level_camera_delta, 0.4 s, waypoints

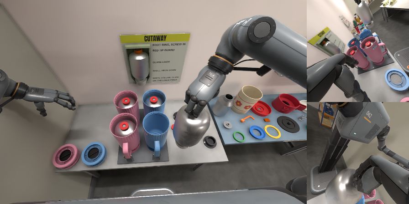R 139 349 234, -3 100 -2, -74 -4 -67, 6, tips 17 34 123, 24 58 125, 6 57 124, -14 43 57. L -429 491 333, 0 100 1, -93 0 -37, 96, tips 17 13 122, 29 -106 123, 6 -107 125, -18 -107 121. Base. Camera 869, 0 79 61, 100 0 0

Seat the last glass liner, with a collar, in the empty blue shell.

R439443541499492500494t503524490i499485494m500487493r500500500 L499501500t500500500i500500500m500500500r500500500 B500500500
